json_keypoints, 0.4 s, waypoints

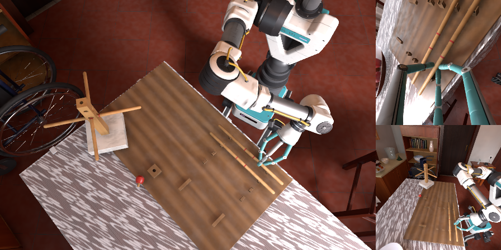R 504 135 32, 60 -16 -79, -76 20 -62, 12, tips 0 -19 199, 5 4 200, -10 6 200. Base. Camera 875 24 1083, -31 -19 -93, -53 85 0
{"arm": {"points": [431.9, 153.5, 126.7, 515.8, 131.7, 42.2, 491.8, 138.0, 22.7], "thumb": [0.0, -18.5, 199.3], "index": [5.3, 4.3, 200.1], "middle": [-9.7, 5.6, 199.5]}, "base": [0.0, 0.0, 0.000]}

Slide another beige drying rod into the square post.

{"arm": {"points": [432.2, 154.2, 131.8, 513.4, 133.0, 45.1, 494.8, 137.9, 29.9], "thumb": [0.0, -4.2, 194.4], "index": [-11.4, -6.3, 191.2], "middle": [8.2, -4.5, 191.5]}, "base": [0.1, 0.2, 0.000]}
